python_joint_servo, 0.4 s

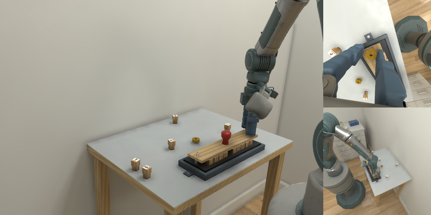R joints 40 24 119 1 37 -83, 382 -292 65, 0 1 -100, -68 73 0, 35. Torso joints 109. Camera -35 643 494, 63 -70 -34, -74 -67 2
arm.servo_j([0.697, 0.415, 2.085, 0.013, 0.641, -1.455])
arm.gripper.move(0.035)
torso.move(0.109)

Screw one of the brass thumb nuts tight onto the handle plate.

arm.servo_j([0.722, 0.423, 2.071, -0.001, 0.651, -2.373])
